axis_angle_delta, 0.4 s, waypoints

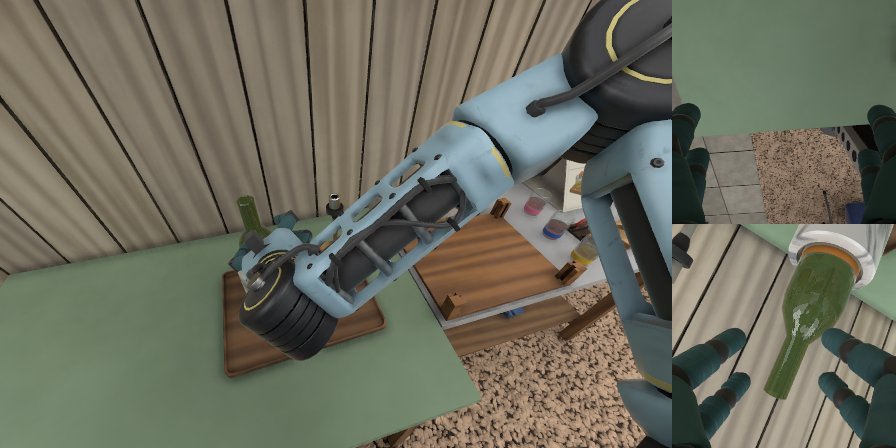R 453 38 281, 86 15 -49, -38 83 -40, 52, tips 19 -34 131, 19 34 131, -19 34 131, -19 -34 131. L 347 451 339, 0 0 -100, 0 -100 0, 112, tips 19 66 131, 19 -66 131, -19 -66 131, -19 66 131. Base. Head -10 44. Camera 133 -13 616, 71 -13 -69, -18 -98 0

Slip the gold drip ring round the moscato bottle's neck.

right position: 1.3 -2.5 -2.5; rotation: -0.51 0.58 0.63 34.4; gripper: 5.3; thumb: 0.0 -0.1 0.0; index: 0.0 0.0 0.0; middle: 0.0 0.0 0.0; ring: 0.0 0.0 -0.1
left position: 0.0 0.0 0.0; rotation: 0.54 -0.83 -0.10 0.1
base: 0.0 0.0 0.0
